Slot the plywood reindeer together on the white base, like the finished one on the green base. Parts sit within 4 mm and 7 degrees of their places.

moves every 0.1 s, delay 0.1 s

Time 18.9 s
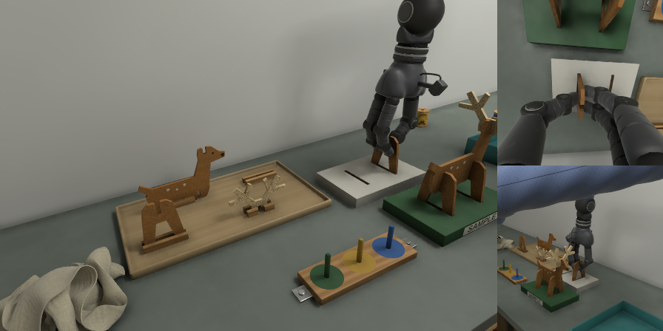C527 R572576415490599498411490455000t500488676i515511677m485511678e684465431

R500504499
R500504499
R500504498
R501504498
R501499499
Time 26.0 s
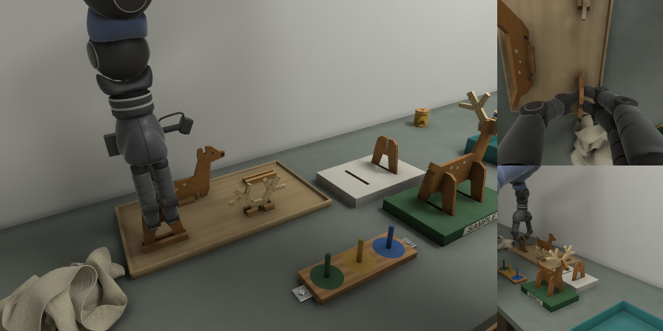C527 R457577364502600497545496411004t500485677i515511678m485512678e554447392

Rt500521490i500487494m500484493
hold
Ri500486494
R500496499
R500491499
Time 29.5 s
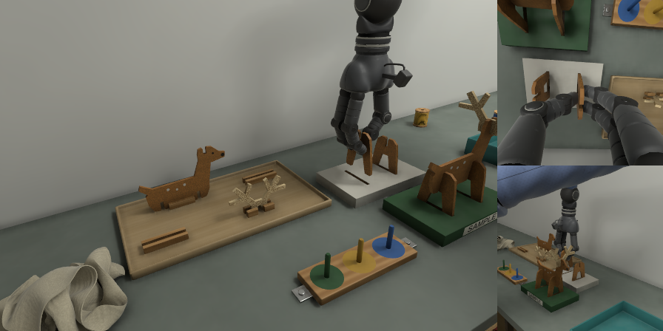C527 R554569405497600498411497455000t500488676i515510677m485510678e657455433

R500503499
hold
hold
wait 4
R500499499500500501500
R500501500500500502500e508502500
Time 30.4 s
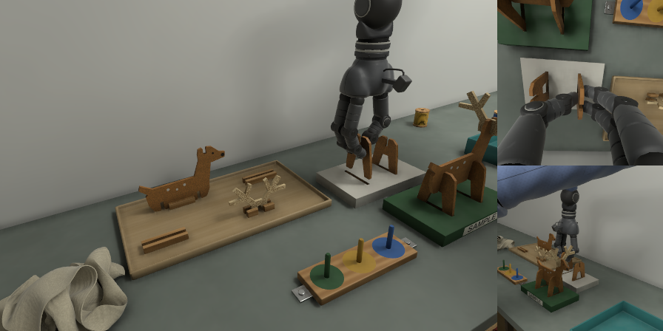C527 R554571406497600498411497455000t500488676i515510677m485510678e657456433

R501502500499500502500e510505501
R501503500499500502500e511509502
R500503500499500502500e509509502
R500503500e506507502
R500503499e502504501
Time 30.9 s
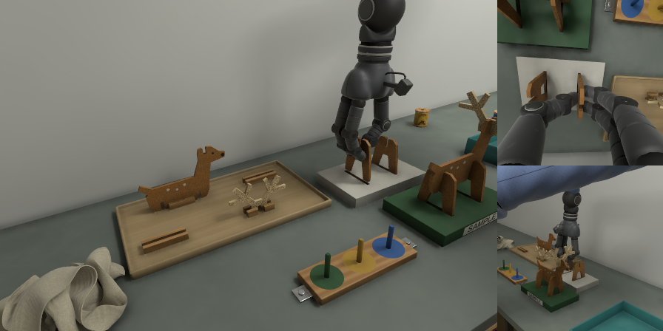C527 R554573406494600496411493455000t500488676i515510677m485510678e660458434

R500503498
R500502498
R500503499
R500504499
R500504499
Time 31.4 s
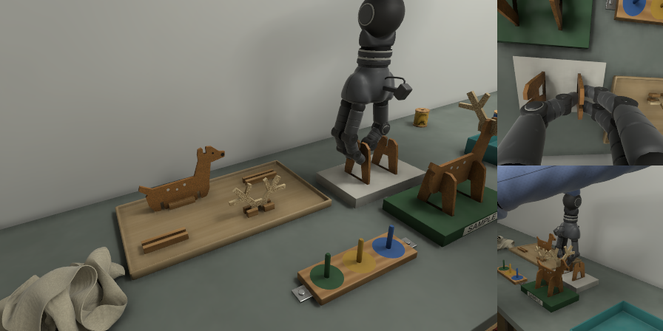C527 R554575406493600496411492455000t500488676i515510677m485510678e660459434

R500505498
R500505498
R500505499
R501505499
R501504499
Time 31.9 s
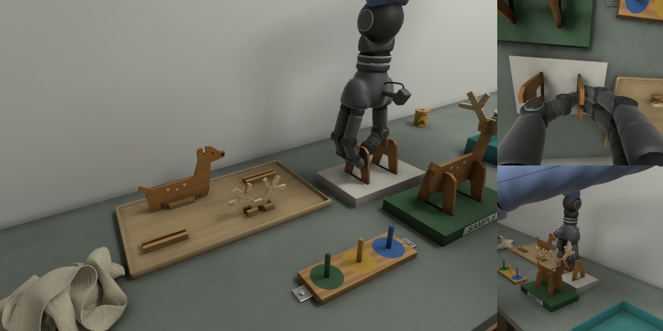C527 R554577406493600496411492455000t500488676i515510677m485510678e660460435

hold
hold
R500503498t500509496i500492497m500492497
Rt500501500i500499500m500499500
Rt500499500i500501500m500501500
R501503499t500498500i500503500m500503500
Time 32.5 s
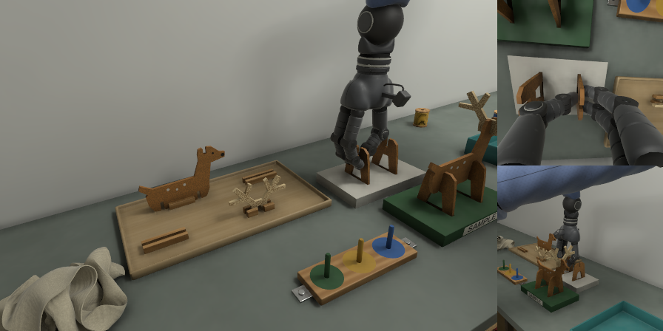C527 R554578406493600496411492455002t500487676i515511678m485511678e659461435

Rt500497500i500504500m500504500
Rt500501500i500499500m500499500
R500494498t500493500i500507500m500508500
R500488498t500490500i500510500m500510500
R500480498m500510500
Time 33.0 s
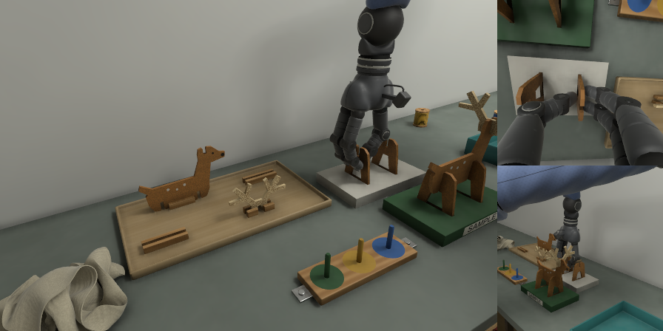C527 R554578406493600496411492455012t500482676i515516678m485517678e660461435

R499473499e506489496
R496468498500498500500t500498500e502484494
R492466496501494500500t500496500i500505500m500504500
R488468494502489500500t500493500i500507500m500507500
R483472492502483500500m500506500
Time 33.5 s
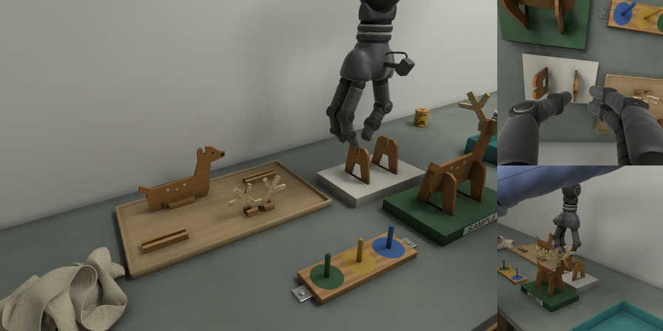C527 R552562405493600497414492450031t500473676i515526678m485526678e661454432

R477476490503479501500e480481494
R472481488503476502500t500499500
R467487486503475502500
R465492485503475502500
R465496485502474503500e470493497
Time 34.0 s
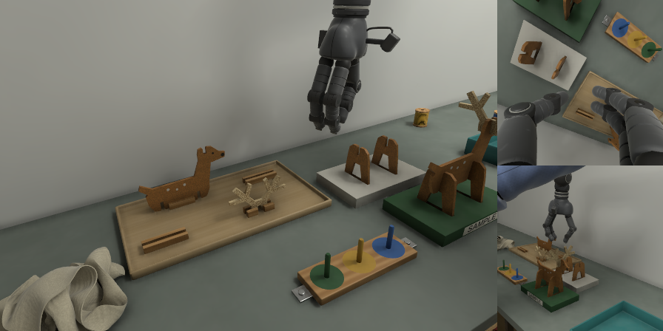C527 R537552399491600499443494418040t500468676i515530678m485531678e648444429

R465498485502474503500e472495497
R465499485502475504500e473498497
R465499485502475504500e474499498
R465498486501475504500e475500498
R465499486501475504500e475501497
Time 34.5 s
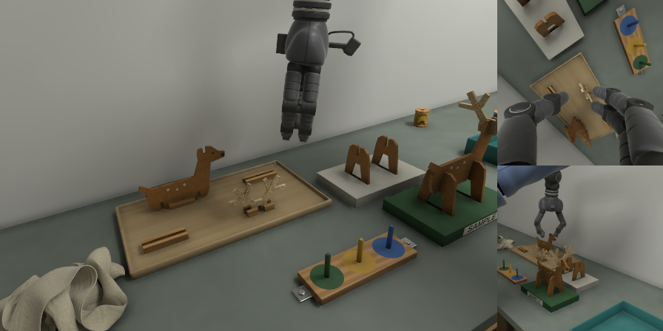C527 R517552391487599497490495401040t500468676i515530678m485531678e631440426

R465500486501475504500e475502497
R466501486500476504500e475503498
R469507487500478504500e477506499
R474514489500481504500e479511501
R481519492499486503500e483514503
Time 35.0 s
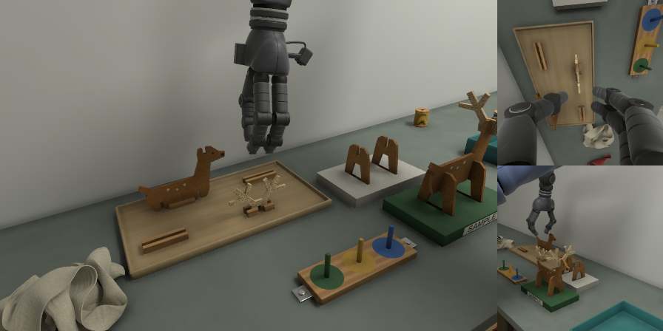C527 R499554384484598490535496406040t500468676i515530678m485531678e615440423

R488521494499492502500
R495520497500496501500
R498517498
R500512498
R500506498
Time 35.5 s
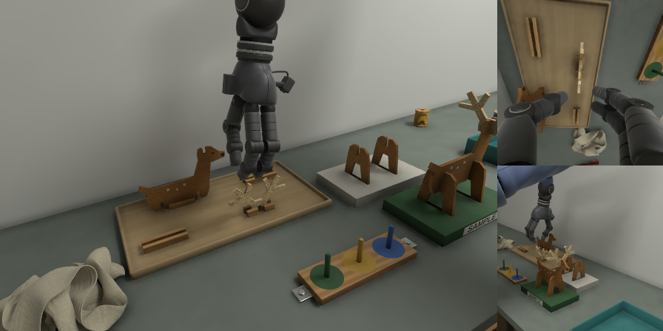C527 R494565382484598487546496411040t500468676i515530678m485531678e608446424

R500502499
hold
hold
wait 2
R500502498t500508500i500492500m500492500
R501506498t500512500i500489500m500488500
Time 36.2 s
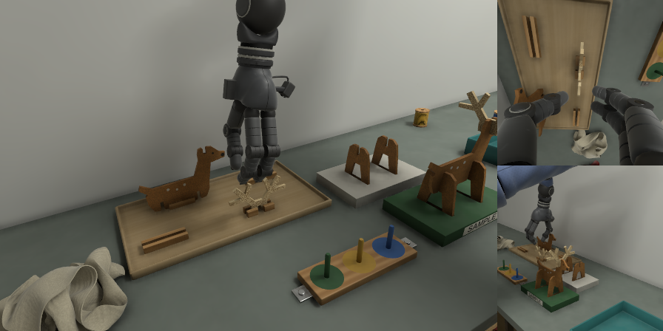C527 R494567382483598487546496411040t500468676i515530678m485530678e607447424

R501511498t500507500i500493500m500493500
R500516499t500505498i500496499m500496499
R500520499t500503500i500498500m500497500e494512503
R500521498t500503499m500497499e494512503
R500518498t500508498i500494499m500493498e495512503
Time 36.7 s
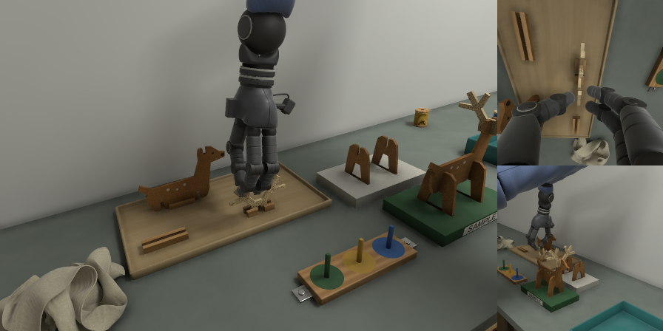C527 R494576382483598487546496411018t500479676i515521677m485520678e605451426

R500514498t500503501i500496501m500496501
R500509498i500496500m500498501
R501506499t500501502i500497501m500498501
R500502499t500504500i500495500m500495500
Rt500505500
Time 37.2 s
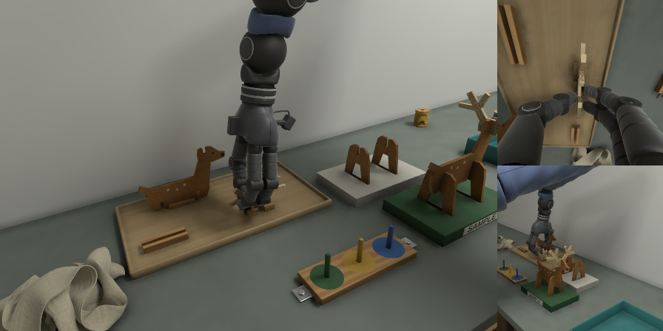C527 R494582382483598487546496411009t500484677i515515678m485515678e603455427

Rt500505500i500495500m500495500
Rt500499500i500495500m500499500
Rt500504498i500498499m500497499
Rt500512494i500493496m500491496
Rt500520491i500488494m500486494
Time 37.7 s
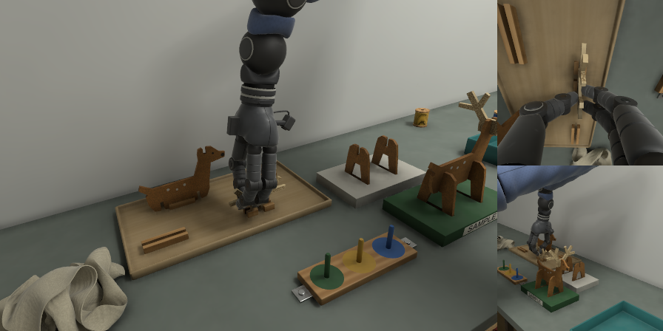C527 R494582382483598487546496411003t500486677i515511678m485512678e603455427

Rt500520490i500485493m500484493
hold
R501495499
R501491499
R500485498
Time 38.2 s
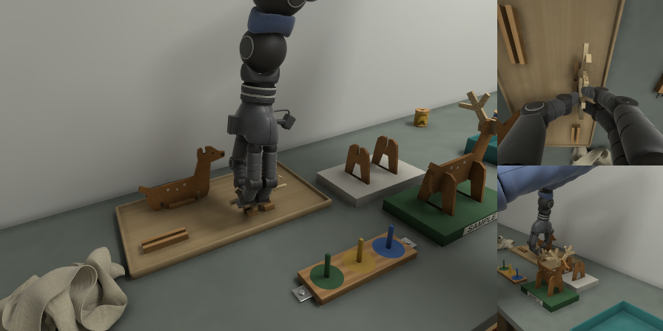C527 R494581382483598487546496411000t500489676i515511678m485511678e604455427

R500479498
R499472499
R499468500500502500500e506484495
R499469500500507500500e506485495
R498472500500513500500e506489497
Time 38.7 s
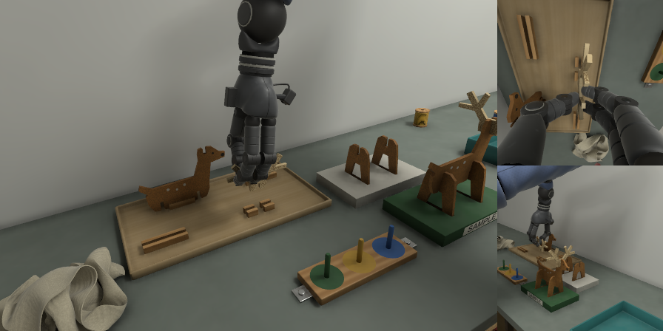C527 R494568382483598488543496410000t500489676i515511678m485511678e607449425

R498473501500520499500e505491497
R497471503500525500500e504490496
R494470504500528500500
R492471507500529500500
R488474511500529500500
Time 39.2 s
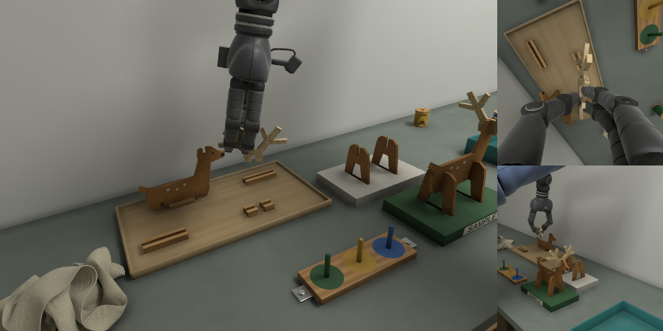C527 R492553385479598496501496400000t500489676i515511678m485511678e610442423

R486477514500529500500e488491491
R483483517501529499500e483492490
R481488520501530499500e479497492
R480494521501530500500e477502493
R480498521501529500500e475504493
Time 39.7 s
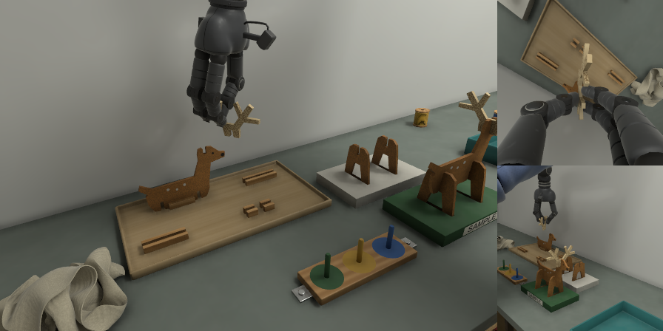C527 R482543395481598508446496416000t500489676i515511678m485511678e602438418

R480500520501528500500e474505493
R481499520501526500500e474505492
R483502518501521500500e477500489
R485506515501516501500e480495487
R491510509501509501500e486500493
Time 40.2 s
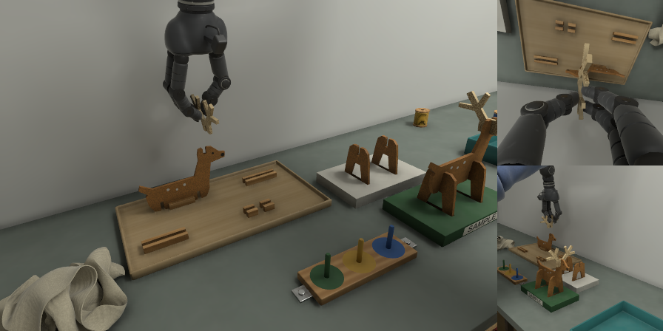C527 R472545407487598515414497450000t500489676i515511678m485511678e589438412

R496512504501503500500
R499511500
R500507499
R501503498
hold
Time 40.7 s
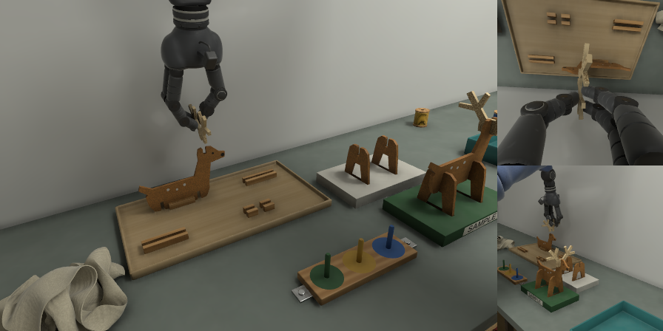C527 R470551409488598517411497454000t500489676i515511678m485511678e585439411

hold
hold
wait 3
R500499499500500501500
R500500499499500502500
R501500499499500503500
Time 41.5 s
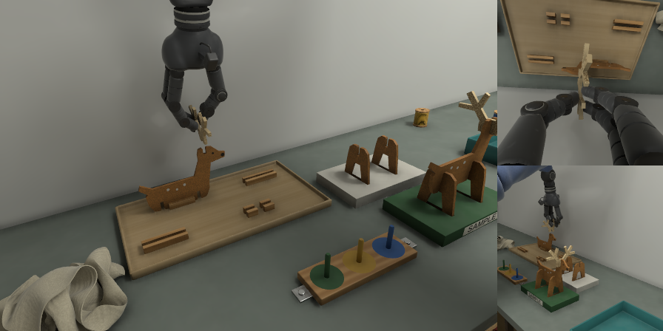C527 R470551409487598517411496454000t500489676i515511678m485511678e585440411

R501500500499500503500
R501500500498499503500
R500501499498499502500
R501501499498499502500
R501501499498500503500
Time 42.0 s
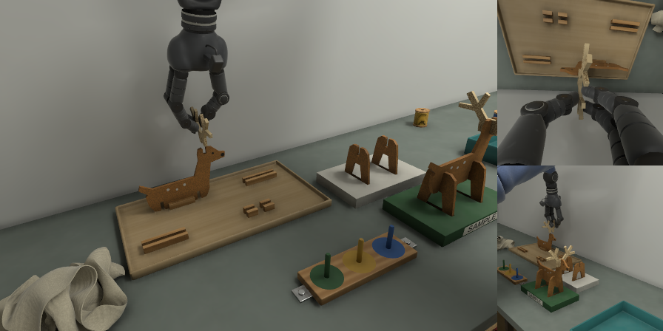C527 R470552409482597513412490454000t500489676i515511678m485511678e590442415

R501501499499500503500
R501503499t500518492m500484493
R500504499
R500504498501500500500
R500504498503500501500
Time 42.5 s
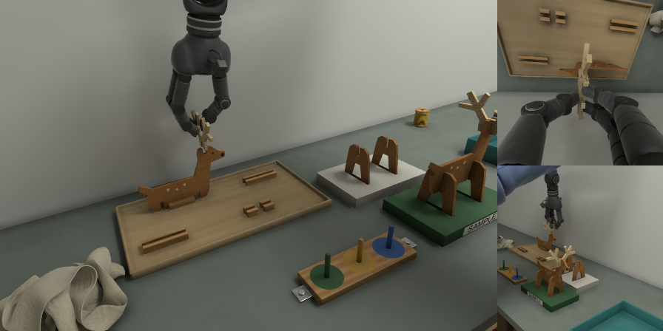C527 R470554409479597512412487453000t500488676i515511678m485511678e592444417

R500504497505500502500
R500504497505500502500
R499505498
R499505498e497503500
R499505498e498502500
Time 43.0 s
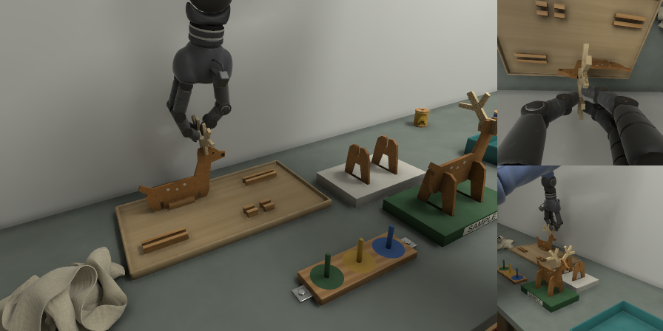C527 R470557409477596518413488453000t500488676i515511677m485511678e592445417

R499504498
R499505498
R499506498
R499505498
R500505498501500501500
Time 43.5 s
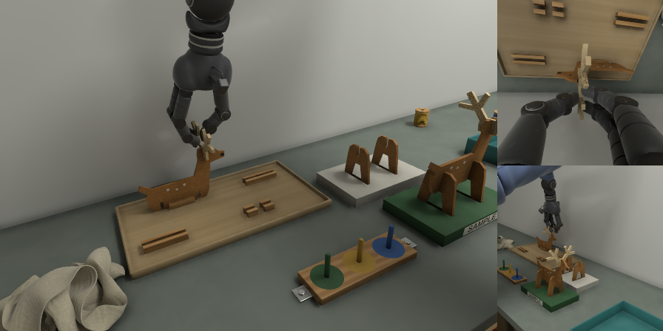C527 R470560409477596518413488453000t500488676i515511677m485511678e591446417

R500505498
hold
hold
R500500499
hold
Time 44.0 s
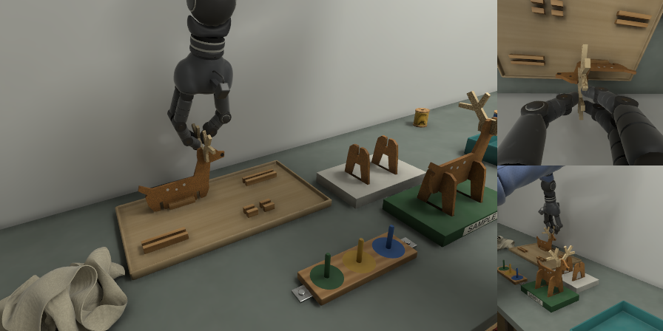C527 R470561409476595518413487453000t500488676i515510677m485511678e591447418

hold
R499500498t500514494i500490496m500487494
R499499498t500505498i500496499m500496498
Rt500499500i500501500m500501500
Rt500498500i500502500m500502500
Rt500497500i500503500m500503500
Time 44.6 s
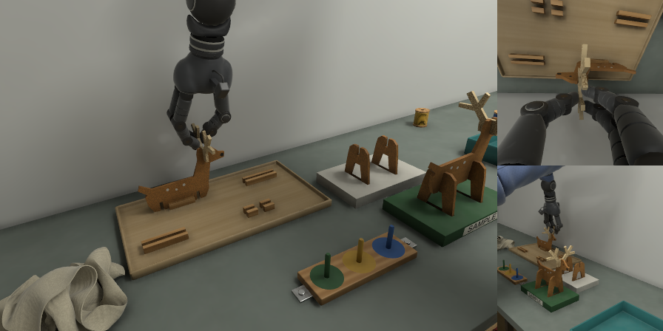C527 R470561409476595518413487453002t500487676i515512677m485513679e591446418

R500498498t500500499i500499500m500499500
R500494498t500496500i500504500m500504500
R500489499t500489500i500510500m500510499
R501481499
R500474498i500508501m500507500
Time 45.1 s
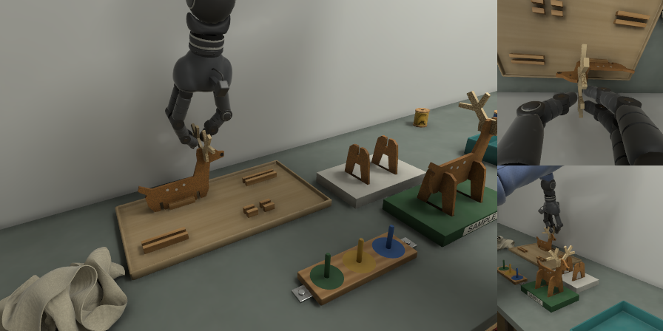C527 R470559409476595518413487453013t500481676i515517677m485518678e591446417

R499474497500498500500e503488495
R499478497499495499500t500496500i500505500m500504500
R498482497498491497500t500493500i500507500m500507500
R496487497497486496500m500506500
R495489495496482496500
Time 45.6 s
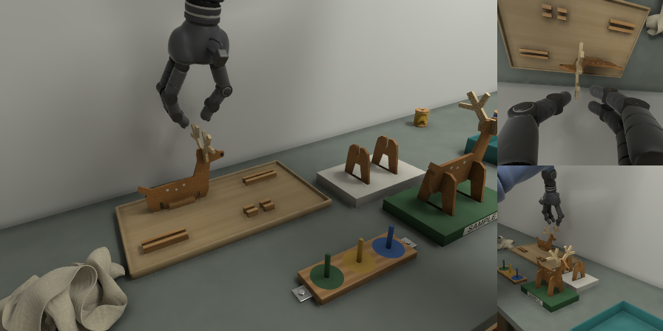C527 R470547408477596515417488446033t500471676i515527678m485527678e593439415

R494490493495479495500
R493491492495478493500e484495490
R491493491496478493500e477494486
R490495489497478493500e474495484
R492498489497478493500e470496481
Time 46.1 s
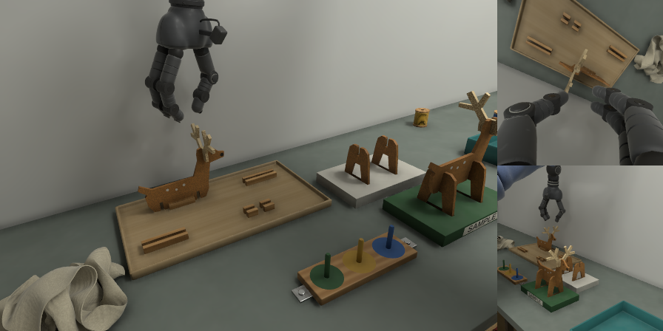C527 R466543404484599499442490419040t500468676i515531678m485531678e588437411

R491499489498478493500
R491501490499478492500
R491503490499478492500
R492506489500479492500
R494508491501479492500
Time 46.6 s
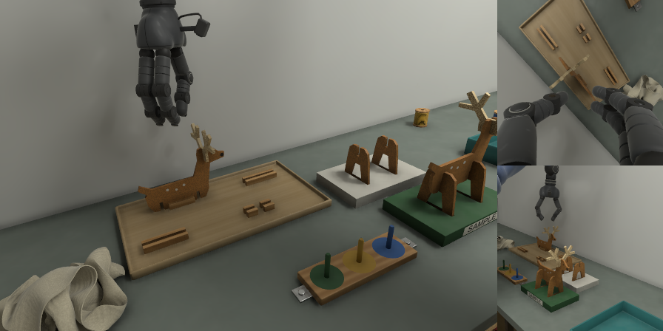C527 R462544399501600491480492402040t500468676i515531678m485531678e570433397

R494509492502478492500
R495510493502478492500e461500460
R496511494503478492500
R497510495504479493500
R498510496504481494500e474511477
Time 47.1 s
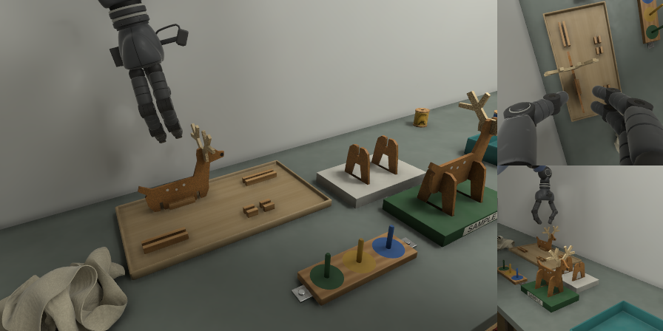C527 R459549396518598498521494402040t500468676i515531678m485531678e551432377

R499511496503485496500e480514487
R499513497502489497500
R500514497
R500514497501499499500
R501511498
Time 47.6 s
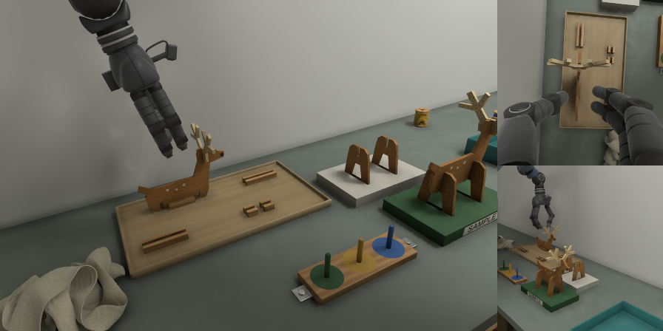C527 R458556395524597508544496410040t500468676i515531678m485531678e543435369

R500507499
R500502499
hold
hold
hold
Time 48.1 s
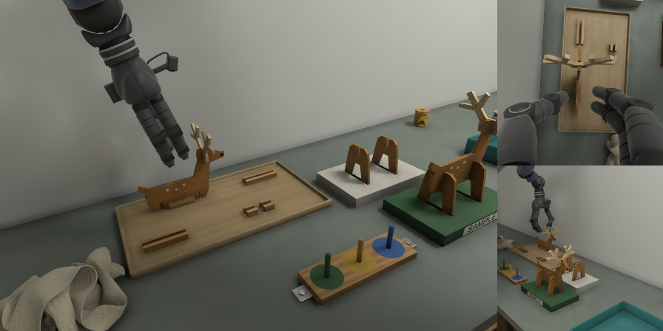C527 R458560395525597508544496410040t500468676i515531678m485531678e542438370

hold
R500503499t500508500i500491500m500491500
R500508498t500511500i500488500m500488500
R500516498t500504500i500497500m500497500
R499523499500499500500t500505499i500495499m500495499
R499528499t500503500i500496500m500496500e493527512
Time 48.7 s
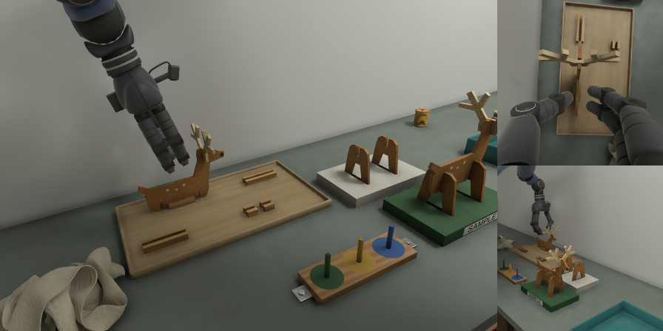C527 R458566395525596508544496410025t500476676i515523678m485523678e541440371

R499528498t500503499i500496499m500497499e493530514
R500525499t500509497i500493498m500493498
R500519499t500503501i500495500m500496500
R500512498i500497501
R500508498t500501502i500498501m500498501
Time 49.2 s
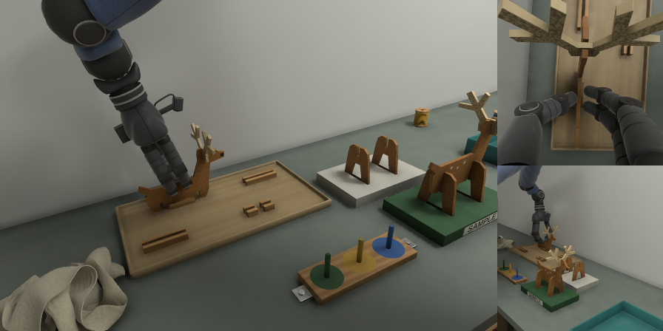C527 R457580395525596508544496411011t500483675i515515677m485516677e539451376

Rt500504500i500496500m500496500
Rt500505500i500495500m500496500
Rt500505500i500495500m500496500
Rt500499500i500500501m500496500
Rt500499500i500501500m500496501
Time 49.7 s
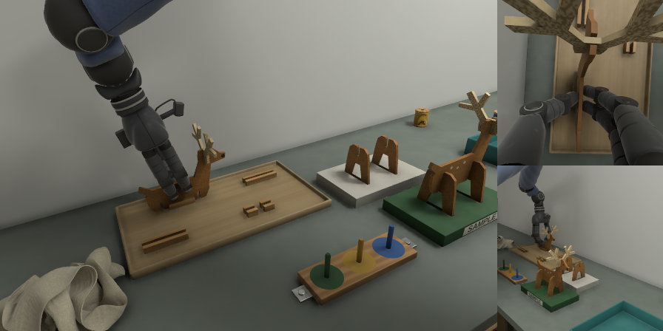C527 R457581395525597508544496411004t500486677i515512679m485512678e538453377

Rt500506498i500495498m500497499
Rt500515494i500489495m500493496
Rt500521490i500484493m500488493
Rt500521490i500484493m500486493
Rt500519491
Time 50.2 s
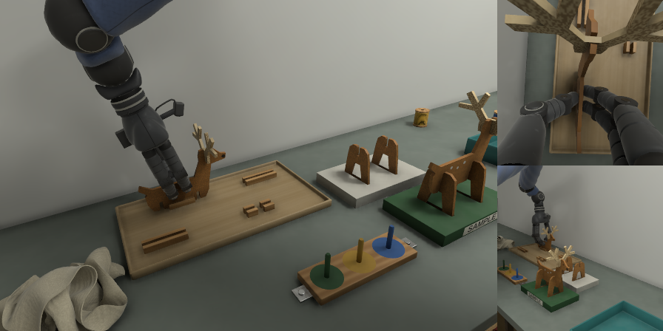C527 R457582395525597508544496410000t500488676i515511678m485510677e539453377

hold
R500495498
R500490499
R500484499
R501479499
R502473499
